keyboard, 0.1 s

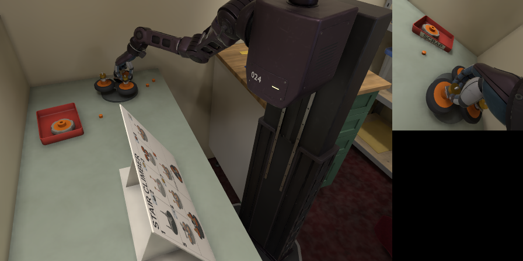R -292 641 1100, 1 100 -1, -99 1 -11, 19, tips 11 24 104, 20 57 105, 5 55 104, -8 34 53, -17 33 48. Base. Camera 746, 2 65 76, 100 -2 0

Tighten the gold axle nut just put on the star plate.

> e12 x15 thumb 1 2 -1 index 0 -2 0 middle 0 -1 -1 ring 0 0 -1
